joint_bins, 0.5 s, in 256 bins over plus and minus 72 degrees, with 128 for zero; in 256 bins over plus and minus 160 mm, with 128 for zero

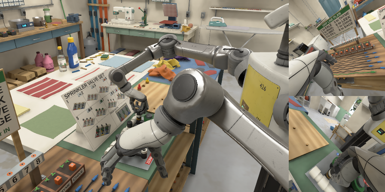R joints 76 63 -95 72 -60 98 29, 547 -348 927, 0 0 -100, -99 17 0, 18, tips 16 33 134, 26 68 135, 6 67 134, -11 47 60. L joints 56 87 -32 133 75 -83 62, 561 334 1178, 0 0 -100, -100 0 0, 104, tips 9 10 133, 25 -112 135, 7 -113 135, -11 -113 131. Torso joints 736. Base. Camera 560 716 1567, -4 -89 -46, -100 4 1

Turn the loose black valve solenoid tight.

111 151 138 146 157 78 201 9 128 128 128 128 128 128 128 128 128 128 128 128 128 128 128 128 128 128 128 255 128 128 128 128 128 128 128 128 128 128 128 128 128 128 128 128
